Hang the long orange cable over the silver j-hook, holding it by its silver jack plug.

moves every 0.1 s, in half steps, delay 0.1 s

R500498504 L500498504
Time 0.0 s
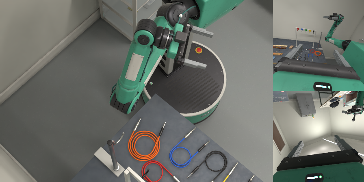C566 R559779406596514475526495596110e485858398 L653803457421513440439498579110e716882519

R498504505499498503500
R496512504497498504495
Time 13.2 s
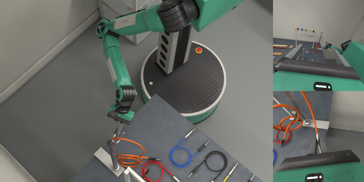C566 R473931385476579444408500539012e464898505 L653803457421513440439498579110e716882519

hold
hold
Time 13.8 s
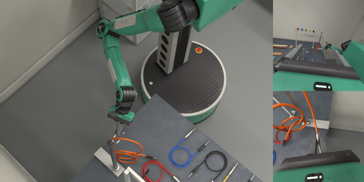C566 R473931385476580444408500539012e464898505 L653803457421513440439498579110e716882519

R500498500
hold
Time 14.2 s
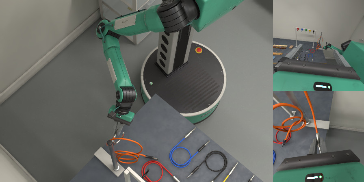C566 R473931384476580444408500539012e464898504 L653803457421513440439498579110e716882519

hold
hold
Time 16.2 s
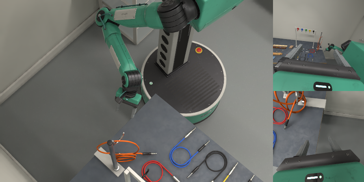C566 R484929409483590461408500539068e463891517 L653803457421513440439498579110e716882519

hold
hold
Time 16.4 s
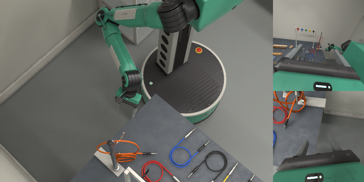C566 R484929409483591461408500539071e463891517 L653803457421513440439498579110e716882519

hold
hold
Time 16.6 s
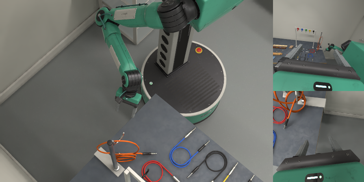C566 R484929409483591461408500540071e463891517 L653803457421513440439498579110e716882519

hold
hold
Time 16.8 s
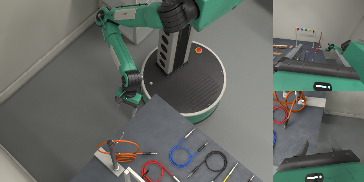C566 R484929409483591461408500540071e463891517 L653803457421513440439498579110e716882519

hold
hold
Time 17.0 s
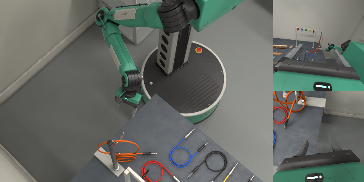C566 R484929409483591461408500539071e463891517 L653803457421513440439498579110e716882519

hold
hold
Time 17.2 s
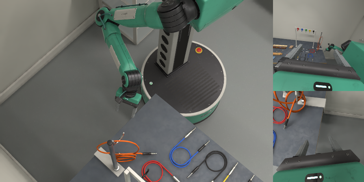C566 R484929409483591461408500539071e463891517 L653803457421513440439498579110e716882519

done
